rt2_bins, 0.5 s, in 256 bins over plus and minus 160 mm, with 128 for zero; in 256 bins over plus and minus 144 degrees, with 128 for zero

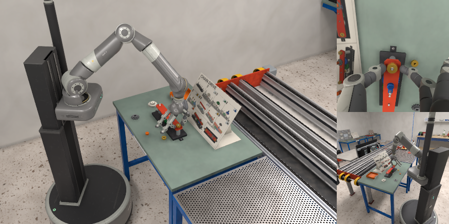R 628 46 98, 0 1 -100, -83 -56 0, 35, tips 0 -30 176, 30 124 158, 0 28 178, -30 125 157. Base. Camera 704 -1501 1352, -7 80 -60, 100 9 0

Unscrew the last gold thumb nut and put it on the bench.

0 127 129 129 128 128 73 210 128 131 128 128 128 128 128 125 128 128 128 128 128 128 128
